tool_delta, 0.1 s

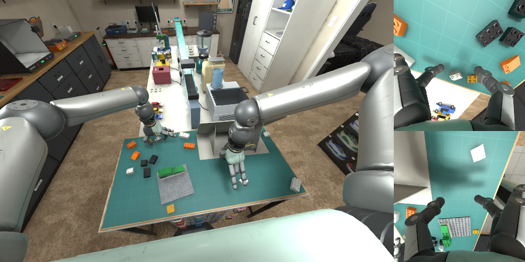R 145 558 274, 0 100 0, 30 0 -96, 59, tips 0 -39 145, 23 101 131, 0 38 146, -23 102 129. L -224 611 448, 3 100 1, -89 3 -46, 60, tips 0 39 144, 23 -101 131, 0 -38 146, -23 -99 132. Base. Camera 693, 0 76 65, 100 0 0

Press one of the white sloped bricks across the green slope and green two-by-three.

R500500500500500500501t500499500i500503497m500500500r500500500 L469496511499499466501t500500500i500498498m500500500r500497497 B500500500
